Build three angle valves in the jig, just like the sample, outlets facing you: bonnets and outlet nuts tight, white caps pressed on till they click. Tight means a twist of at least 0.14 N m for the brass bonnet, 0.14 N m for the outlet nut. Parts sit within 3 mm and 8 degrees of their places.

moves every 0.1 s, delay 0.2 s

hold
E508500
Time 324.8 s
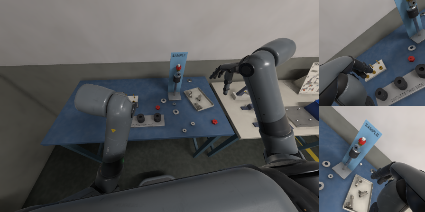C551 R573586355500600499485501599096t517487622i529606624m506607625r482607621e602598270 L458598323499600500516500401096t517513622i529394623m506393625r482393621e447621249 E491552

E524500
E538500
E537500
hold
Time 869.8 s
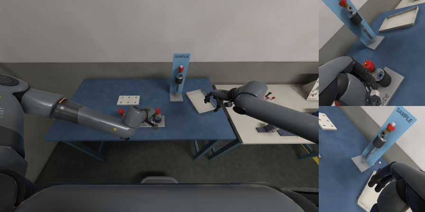C551 R579619349500600500471500596055t517511624i527582625m506582625r487540566e625554248 L487635335498600500458499409010t517468624i525441625m506442624r487459557e396549300 E500552

R537497498500516499500 L514481538500504499500e519477511
R526497498500511500500e497483495 L508499531500489500500e518502512
R513498499500506500500e499495496 L502512518500489500500
Re500500499 L499517506
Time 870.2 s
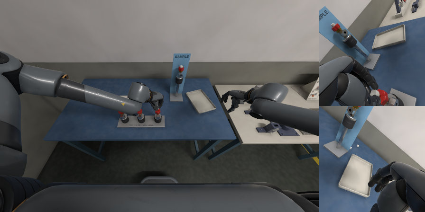C551 R598617348500600501499499600055t517511624i527582625m506582625r487540566e624538242 L495625351499600499442499418010t517468624i525441625m506442624r487458557e403535305 E500552

L498513500
hold
hold
R501500500
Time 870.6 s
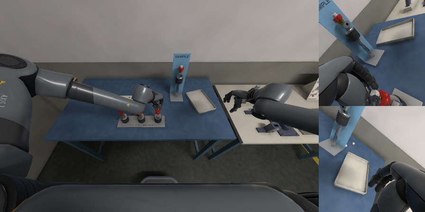C551 R600617347500600501502499600055t517511624i527582625m506582625r487540566e624537241 L496630354499600499448499415010t517468624i525441625m506442624r487458557e407540307 E500552

L501501500501499500500
L500504500
L499507500501499500500
L499507500
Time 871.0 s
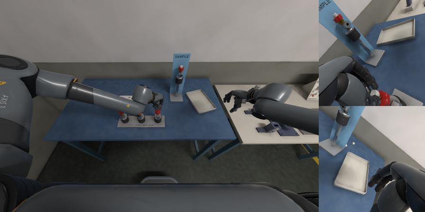C551 R600617347500600501502499600055t517511624i527582625m506582625r487540566e624537241 L496631354499600500449500414010t517468624i525441625m506442624r487458557e406541307 E500552

L500506500
L500507500
L500509500
hold
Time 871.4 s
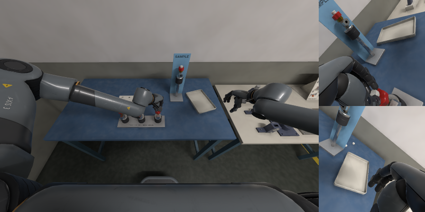C551 R600617347500600501502499600055t517511624i527582625m506582625r487540566e624537241 L496633354499600500449500414010t517468624i525441625m506442624r487458557e407543308 E500552

hold
L499501499
hold
hold
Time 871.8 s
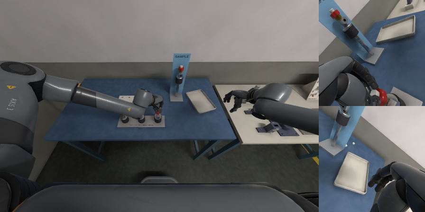C551 R600617348500600501502499600055t517511624i527582625m506582625r487540566e624537241 L496635354499600501449500414010t517468624i525441625m506443624r487458557e407545308 E500552

L500500500t501493499i500504499m500504499r500499500
Lt500498500i500502500m500501500
Lt500501500i500499500m500499500r500501500
L500499500m500498500r500501500
L500495500t500501500i500498500m500498500
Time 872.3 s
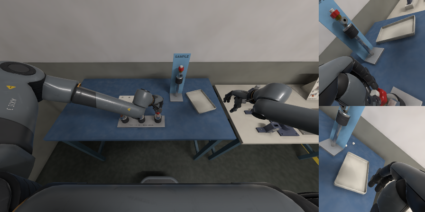C551 R600617348500600501502499600055t517511624i527582625m506582625r487540566e624537241 L496635354499600501449500414010t517469624i525441625m506443625r486457557e407545308 E500552

L500491501t500502500i500497500m500497500
L502491505t500505500i501494500m500493500r500500502
L504494509r500501505
L505497511t500501500r500501507
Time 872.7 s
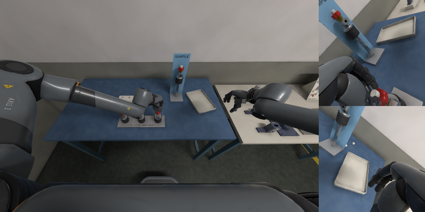C551 R600617347500600501502499600055t517511624i527582625m506582625r487540566e624537241 L496633354499600500449500414015t517470624i525438625m506440625r487458557e406544307 E500552

L505500510i500499500
L503500506r500500505
L501500502
hold
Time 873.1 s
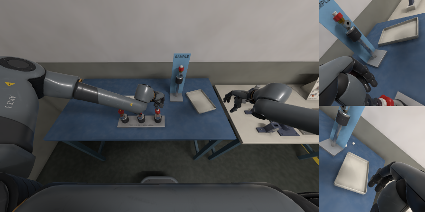C551 R600617347500600501502499600055t517511624i527582625m506582625r487540566e624537241 L497632358499600500449500414023t517473624i525433625m506434625r487460563e409543309 E500552

Lr500500501
hold
L499501500
L499503500
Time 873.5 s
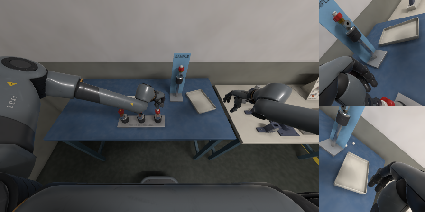C551 R600617348500600501502499600055t517511624i527582625m506582625r487540566e624537241 L498632359499600500449500414023t517473624i525433625m506434625r487459566e410543309 E500552

L499503500
L500503499e502499501
L500504499t500500499
L499504500
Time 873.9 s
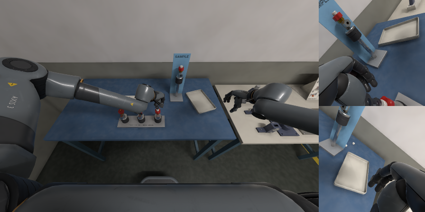C551 R600617348500600501502499600055t517511624i527582625m506582625r487540566e624537241 L497632359499600501449500414023t517473624i525433625m506434625r487459566e409543309 E500552

hold
hold
L499504500
L499506500
L499507500t500501501
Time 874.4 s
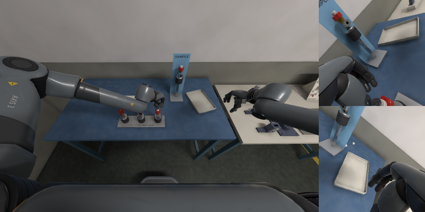C551 R600617348500600501502499600055t517511624i527582625m506582625r487540566e624537242 L498633359499600500449500414022t517472623i525433625m506434625r487459566e410543309 E500552

L499509500
L499509500
L498510500
L498512500
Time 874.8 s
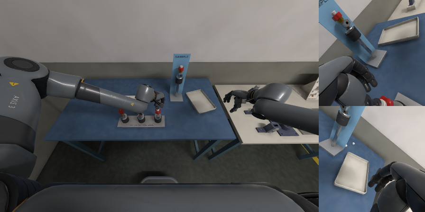C551 R600617348500600501502499600055t517511624i527582625m506582625r487540566e624537242 L498633359499600501449500414023t517473623i525433625m506434625r487459566e410543310 E500552

hold
hold
hold
L498508501
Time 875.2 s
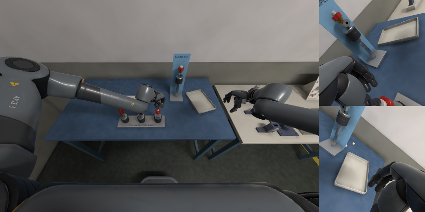C551 R600617348500600501502499600055t517511624i527582625m506582625r487540566e624537242 L498633360499600500449500414022t516472623i525433625m506434625r487459566e410543310 E500552

L498504500
L498500500t501501501
L499496500t501501501
L499497500
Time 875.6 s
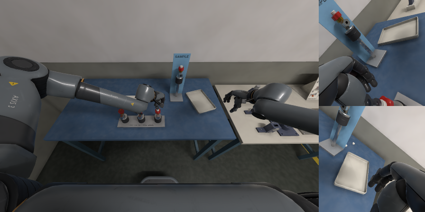C551 R600617348500600501502499600055t517511624i527582625m506582625r487540566e624537242 L498633359499600500449499414023t517473624i525433625m506434625r487459566e410543310 E500552

L500500500
L500504500t500499499
L500505500
hold
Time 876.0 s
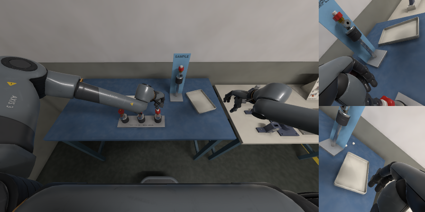C551 R600617348500600501502499600055t517511624i527582625m506582625r487540566e624537242 L497632359499600500449500414024t517474624i525433625m506434625r487459566e409543309 E500552

Lt499499500
hold
hold
L499500500
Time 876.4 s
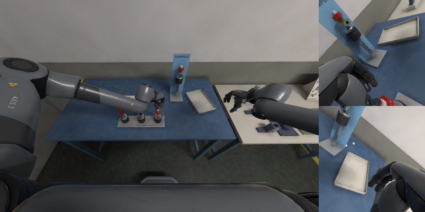C551 R600617348500600501502499600055t517511624i527582625m506582625r487540566e624537242 L497633359499600500449500414023t517473624i525433625m506434625r487459566e410543309 E500552

L499497499
L498497496
L496498491501500500500
L495503488
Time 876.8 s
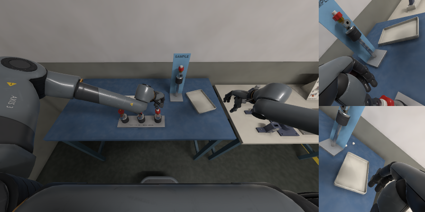C551 R600617347500600501502499600055t517511624i527582625m506582625r487540566e624537241 L497632358499600500449500414022t517472624i525433625m506434625r487459566e409543309 E500552

L495507488501500500500e494504497
L497509493
L499508498
L500505500
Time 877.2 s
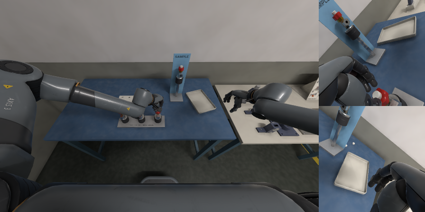C551 R600617348500600501502499600055t517511624i527582625m506582625r487540566e624537242 L495634354499600502449501414022t516472624i525433625m506434625r487459566e406544308 E500552

hold
hold
hold
L500501500t500495500i499505500m500505500
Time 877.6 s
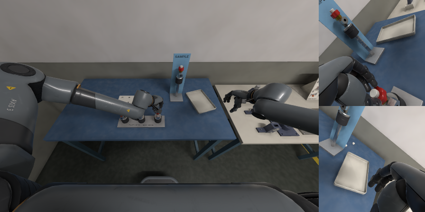C551 R600617347500600501502499600055t517511624i527582625m506582625r487540566e624537241 L495636354499600502449501414022t516472624i525433625m506434625r487459566e406546307 E500552

hold
L500501500t500495500i499506500m500505500
Lt500495500i500501500m500505500
Lt500500499m500505500
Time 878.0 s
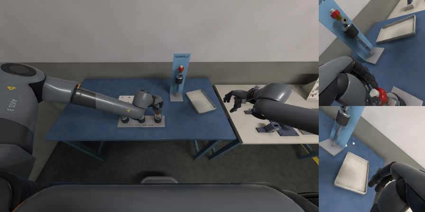C551 R600617348500600501502499600055t517511624i527582625m506582625r487540566e624537241 L495636354499600502449501414015t516469624i525437625m506438625r487459566e406546307 E500552

Lt501497499i500504499m500500499
Lt501493498i499506498m500501499r500500499
Lt501488497i499507498m500501499r500500497
L500500500t501489497m500503499
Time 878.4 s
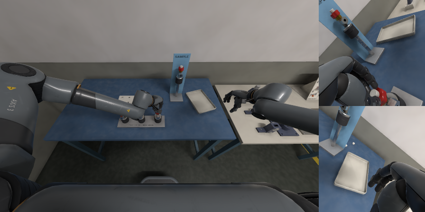C551 R600617348500600501502499600055t517511624i527582625m506582625r487540566e624537241 L495636354499600502449501414013t517469624i525438625m506441624r487459566e406546308 E500552

L500498500r500500497
L500496500r500500497
L500495501i499508498
L500496501r500500497
